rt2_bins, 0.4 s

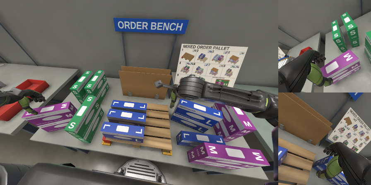R 441 -125 251, 1 -1 -100, 98 -17 1, 68, tips 15 5 124, 21 88 126, 4 88 126, -12 88 122, -27 89 109. L 304 570 252, 0 0 -100, -92 -40 0, 68, tips 15 -6 124, 21 -88 125, 3 -88 126, -13 -89 122, -27 -89 109. Base. Camera 100 13 654, 68 9 -73, 14 -99 0

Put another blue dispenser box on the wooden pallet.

0 131 52 130 128 128 113 75 128 128 128 128 128 128 128 128 128 128 128 128 128 128 128 128 128 128 128 128 128 75 128 128 128 128 128 128 128 128 128 128 128 128 128 128 128 128 128 128
